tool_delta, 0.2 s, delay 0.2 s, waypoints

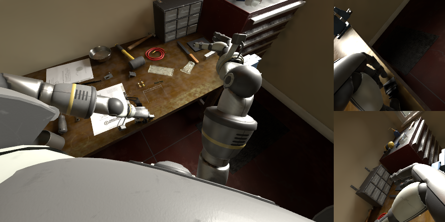R 125 234 392, -66 13 74, 76 9 65, 81, tips 13 -10 103, 18 89 104, 3 90 105, -11 90 102, -24 88 86. L -114 602 281, 0 100 0, -95 0 -31, 25, tips 13 -14 90, 13 -66 91, 5 -36 62, -9 -33 56, -18 -33 50. Camera 599, 0 87 50, 100 0 0

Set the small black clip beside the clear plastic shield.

R500500500500500500500 L500500501500500500489t501493499i501507498m500500495r500500496l501500497
